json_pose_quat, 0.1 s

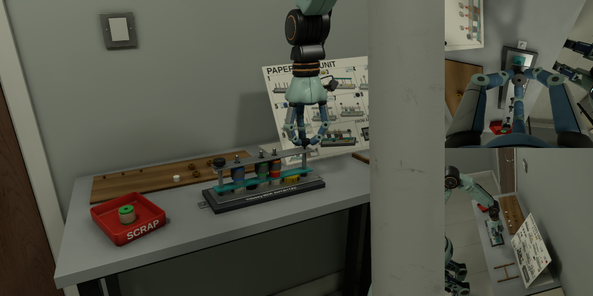R 400 -52 114, 0 0 -100, -94 33 0, 22, tips 0 -18 146, 17 9 146, -18 10 146. Base. Camera -199 371 357, 89 -31 -34, -36 -93 -7
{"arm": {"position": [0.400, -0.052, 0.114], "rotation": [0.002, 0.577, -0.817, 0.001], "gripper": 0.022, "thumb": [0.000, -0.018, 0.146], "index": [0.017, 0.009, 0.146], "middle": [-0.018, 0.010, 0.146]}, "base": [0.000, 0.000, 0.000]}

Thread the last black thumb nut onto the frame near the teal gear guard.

{"arm": {"position": [0.400, -0.052, 0.111], "gripper": 0.007, "thumb": [0.000, -0.009, 0.142], "index": [0.006, 0.002, 0.141], "middle": [-0.008, 0.004, 0.141]}}
